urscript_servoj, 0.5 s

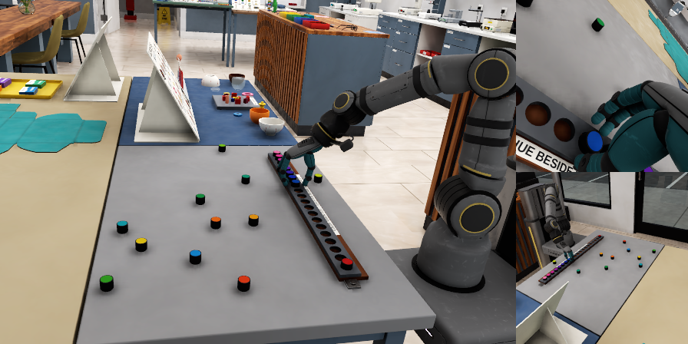R joints 17 -6 -39 126 36 35 -67, 326 -267 827, 0 -1 -100, 96 -27 0, 33, tips 13 16 105, 20 63 106, 5 60 105. Torso joints 363. Base. Camera 700 678 1280, -26 -88 -40, -97 25 7
servoj([0.2937, -0.0970, -0.6804, 2.1938, 0.6316, 0.6052, -1.1695])
rq_move(151)
set_thumb([0.013, 0.016, 0.105])
set_index([0.020, 0.063, 0.106])
set_middle([0.005, 0.060, 0.105])
set_torso([0.363])
set_base([0.000, 0.000, 0.0000])

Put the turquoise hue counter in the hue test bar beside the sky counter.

servoj([0.2838, -0.1541, -0.5673, 2.1554, 0.4709, 0.6239, -0.9293])
rq_move(157)
set_thumb([0.013, 0.017, 0.105])
set_index([0.020, 0.061, 0.106])
set_middle([0.006, 0.061, 0.105])
